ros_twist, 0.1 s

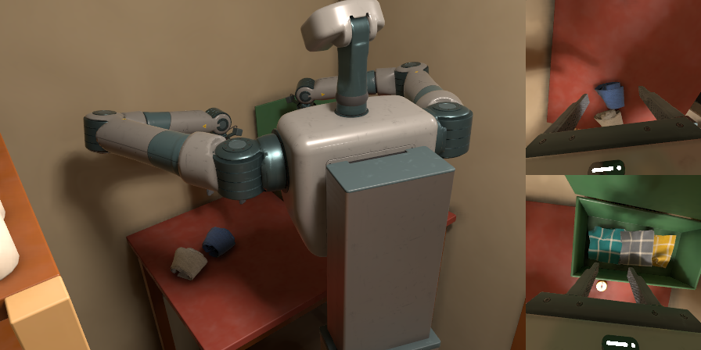R 692 -109 176, 15 -3 -99, 27 -96 7, 69. L 516 229 173, -4 1 -100, -71 -70 2, 118. Base. Camera -761 368 980, 85 -18 -50, -25 -97 -7

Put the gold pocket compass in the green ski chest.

right_twist: {linear: {x: -0.175, y: -0.010, z: -0.017}, angular: {x: 0.03, y: -0.05, z: 0.00}}
right_gripper: {position: 0.071}
left_twist: {linear: {x: -0.035, y: 0.054, z: -0.061}, angular: {x: -0.01, y: -0.05, z: -0.01}}
left_gripper: {position: 0.118}
cmd_vel: {linear: {x: 0.000, y: 0.000}, angular: {z: 0.00}}
